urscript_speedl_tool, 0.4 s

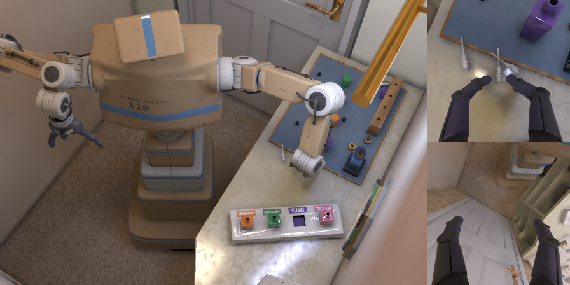R -445 1361 730, 0 100 0, 100 0 -2, 126, tips 0 -74 146, 0 74 147. L 293 1689 807, 5 90 42, 99 0 -12, 26, tips 0 22 146, 0 -21 147. Base. Camera 2571, -2 88 47, 100 2 0

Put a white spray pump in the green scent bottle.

speedl(in_tool([-0.001, 0.000, 0.000, 0.00, 0.00, 0.00]), a=5) # right
rq_move(0) # right
set_thumb([0.000, 0.000, 0.000]) # right
set_index([0.000, 0.000, 0.000]) # right
speedl(in_tool([-0.025, 0.000, 0.051, 0.00, 0.00, 0.00]), a=5) # left
rq_move(228) # left
set_thumb([0.000, -0.012, 0.000]) # left
set_index([0.000, 0.013, 0.000]) # left
set_base([0.000, 0.000, 0.000])
